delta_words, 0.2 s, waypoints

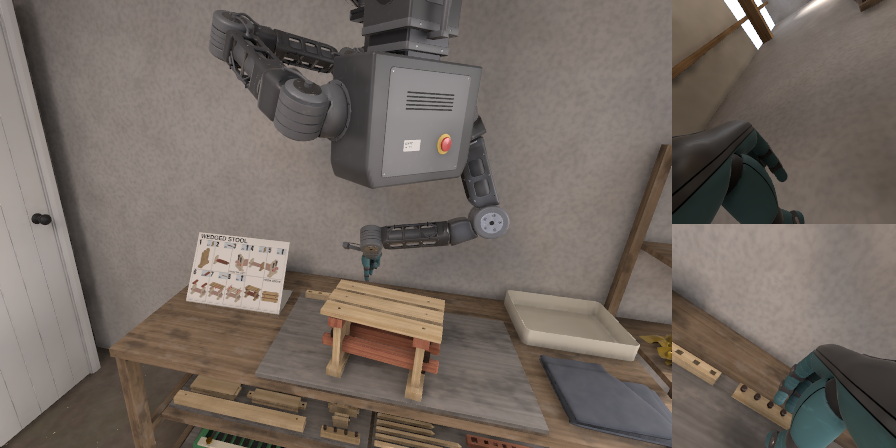R 142 599 1128, 1 100 6, 25 -6 97, 29, tips 15 25 124, 23 69 126, 6 68 126, -10 40 66. L 160 -145 1330, 22 0 98, -86 47 20, 22, tips 16 -21 124, 15 -72 125, 7 -43 74, -10 -40 66. Base. Camera 842, 1 34 94, 100 -4 0

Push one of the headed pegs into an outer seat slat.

R left 1 down 34 away 43 tipaway 1 tipleft 1 open 1t500500500i500500500m500500500r500500500 L right 0 tipaway 0 B500500500
